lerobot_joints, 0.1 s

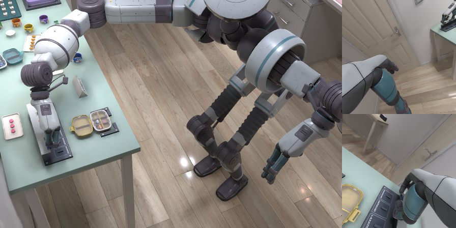R joints 121 43 -84 82 106 -55 -44, 883 -146 867, 16 2 -99, 28 96 7, 13, tips 24 35 133, 26 82 135, 9 54 93. L joints -10 71 92 132 94 -98 24, 421 511 1088, 0 0 -100, -100 0 0, 119, tips 21 14 152, 30 -130 154, 6 -130 154. Torso joints 286. Base. Camera 1146 823 2066, -44 -50 -74, -79 62 4
{"right_j1.pos": 121.0, "right_j2.pos": 43.5, "right_j3.pos": -83.7, "right_j4.pos": 82.2, "right_j5.pos": 106.2, "right_j6.pos": -55.5, "right_j7.pos": -43.6, "right_grip.pos": 11, "right_thumb_x.pos": 24.2, "right_thumb_y.pos": 35.1, "right_thumb_z.pos": 133.4, "right_index_x.pos": 26.2, "right_index_y.pos": 82.0, "right_index_z.pos": 135.2, "right_middle_x.pos": 8.7, "right_middle_y.pos": 54.2, "right_middle_z.pos": 93.4, "left_j1.pos": -10.4, "left_j2.pos": 71.3, "left_j3.pos": 92.1, "left_j4.pos": 132.3, "left_j5.pos": 94.1, "left_j6.pos": -97.7, "left_j7.pos": 23.8, "left_grip.pos": 100, "left_thumb_x.pos": 21.4, "left_thumb_y.pos": 13.6, "left_thumb_z.pos": 151.9, "left_index_x.pos": 29.9, "left_index_y.pos": -129.6, "left_index_z.pos": 153.6, "left_middle_x.pos": 5.8, "left_middle_y.pos": -130.1, "left_middle_z.pos": 154.5, "t1.pos": 286.1, "forward.pos": 0.0, "left.pos": 0.0, "turn_left.pos": 0.0}

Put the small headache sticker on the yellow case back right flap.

{"right_j1.pos": 120.5, "right_j2.pos": 41.9, "right_j3.pos": -83.8, "right_j4.pos": 80.9, "right_j5.pos": 105.4, "right_j6.pos": -54.8, "right_j7.pos": -43.1, "right_grip.pos": 7, "right_thumb_x.pos": 24.2, "right_thumb_y.pos": 37.1, "right_thumb_z.pos": 132.9, "right_index_x.pos": 26.2, "right_index_y.pos": 80.5, "right_index_z.pos": 134.7, "right_middle_x.pos": 8.7, "right_middle_y.pos": 54.2, "right_middle_z.pos": 92.4, "left_j1.pos": -10.4, "left_j2.pos": 71.3, "left_j3.pos": 92.0, "left_j4.pos": 132.2, "left_j5.pos": 94.0, "left_j6.pos": -97.6, "left_j7.pos": 23.8, "left_grip.pos": 100, "left_thumb_x.pos": 21.4, "left_thumb_y.pos": 13.6, "left_thumb_z.pos": 151.9, "left_index_x.pos": 29.9, "left_index_y.pos": -129.6, "left_index_z.pos": 153.6, "left_middle_x.pos": 5.8, "left_middle_y.pos": -130.1, "left_middle_z.pos": 154.5, "t1.pos": 286.1, "forward.pos": -0.1, "left.pos": -0.1, "turn_left.pos": 0.0}
